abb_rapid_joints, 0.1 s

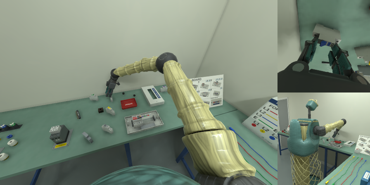R joints 106 14 50 69 -33 -50 115, 912 53 84, -3 45 -89, -100 -4 1, 43. Torso joints 673. Base. Camera 133 -26 674, 75 -23 -62, -30 -96 0
MoveAbsJ [106.1,14.2,50.1,68.7,-32.7,-50.4,114.6], vmax, fine, tool0;
g_MoveTo 43.3;
Set_torso [673.4];
Set_base [0.0,0.0,0.0];

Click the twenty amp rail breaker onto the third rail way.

MoveAbsJ [108.3,14.8,51.1,69.4,-32.9,-52.3,115.9], vmax, fine, tool0;
g_MoveTo 33.7;
